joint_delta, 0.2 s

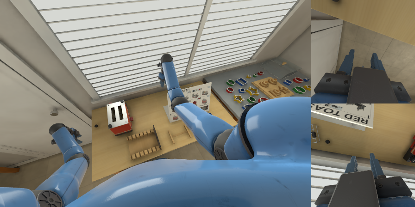R joints 4 45 66 0 -111 150, 673 -257 292, 0 0 -100, -44 90 0, 36. L joints 35 25 61 0 -86 -114, 488 505 66, 0 0 -100, -98 -20 0, 46. Torso joints 800. Base. Camera 100 -20 914, 54 -15 -83, -27 -96 0

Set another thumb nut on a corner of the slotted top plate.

R499499503499499501500 L501499501501500499500 B508505444
